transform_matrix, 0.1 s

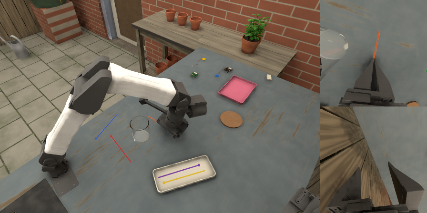R 398 -296 940, -1 1 -100, 1 100 1, 75. L 457 215 834, 9 28 -95, 97 18 15, 2. Camera 155 -178 1452, 42 55 -72, 78 -63 -3
right matrix: -1.000 0.013 -0.014 0.398 0.013 1.000 0.006 -0.296 0.014 0.006 -1.000 0.940; gripper: 0.075
left matrix: -0.214 0.973 0.092 0.457 0.942 0.180 0.284 0.215 0.259 0.148 -0.954 0.834; gripper: 0.002

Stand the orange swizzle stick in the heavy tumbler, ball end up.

left matrix: -0.214 0.973 0.092 0.457 0.942 0.180 0.284 0.215 0.259 0.148 -0.954 0.835; gripper: 0.000
